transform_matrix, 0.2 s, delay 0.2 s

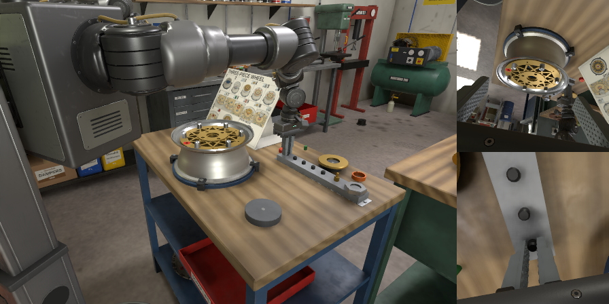R 622 -390 41, 0 0 -100, -87 50 0, 12. L 535 110 307, -21 -60 -77, 94 -33 0, 110. Base. Camera -295 -621 477, 80 42 -43, 46 -89 -1
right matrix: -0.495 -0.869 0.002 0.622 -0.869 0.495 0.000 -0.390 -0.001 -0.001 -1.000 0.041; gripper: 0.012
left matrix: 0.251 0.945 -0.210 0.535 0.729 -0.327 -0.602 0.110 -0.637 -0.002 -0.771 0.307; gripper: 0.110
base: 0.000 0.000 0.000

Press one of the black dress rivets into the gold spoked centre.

right matrix: -0.496 -0.868 0.003 0.618 -0.868 0.496 0.000 -0.387 -0.001 -0.003 -1.000 0.067; gripper: 0.000
left matrix: 0.251 0.945 -0.210 0.535 0.729 -0.327 -0.602 0.110 -0.637 -0.002 -0.771 0.306
